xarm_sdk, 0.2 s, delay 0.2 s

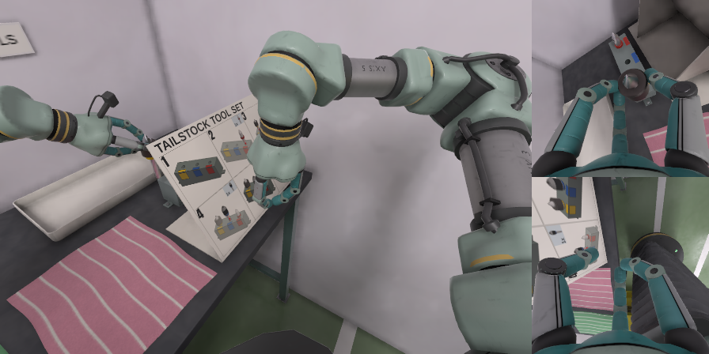R 418 -178 180, 17 -1 -99, -99 0 -17, 24, tips 0 -43 146, 7 4 147, -8 4 147. L 706 45 201, 43 -69 -58, -83 -55 4, 27, tips 0 47 150, 9 -4 148, -6 -5 147. Base. Camera 108 -34 488, 74 -31 -60, -39 -92 0
right.set_servo_cartesian([417.8, -178.0, 180.0, -170.3, -0.4, -89.8])
right.set_gripper_position(143)
right.move_thumb(0.0, -43.0, 146.4)
right.move_index(7.3, 4.1, 146.7)
right.move_middle(-7.6, 3.9, 147.0)
left.set_servo_cartesian([706.0, 45.3, 201.1, 175.9, -54.2, -53.1])
left.set_gripper_position(160)
left.move_thumb(0.0, 46.5, 149.9)
left.move_index(8.6, -4.1, 148.2)
left.move_middle(-5.9, -5.4, 146.7)
base.move(0.0, 0.0, 0.0)

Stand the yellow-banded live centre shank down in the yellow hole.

right.set_servo_cartesian([417.7, -178.6, 180.0, -170.3, -0.4, -89.8])
right.set_gripper_position(139)
right.move_thumb(0.0, -43.0, 147.2)
right.move_index(6.6, 4.5, 146.2)
right.move_middle(-6.7, 4.5, 146.8)
left.set_servo_cartesian([729.7, 8.6, 194.4, 175.9, -54.1, -54.0])
left.set_gripper_position(72)
left.move_thumb(0.0, 32.6, 148.2)
left.move_index(7.6, 5.2, 145.2)
left.move_middle(-2.7, 3.9, 142.8)
base.move(0.0, 0.2, 0.0)
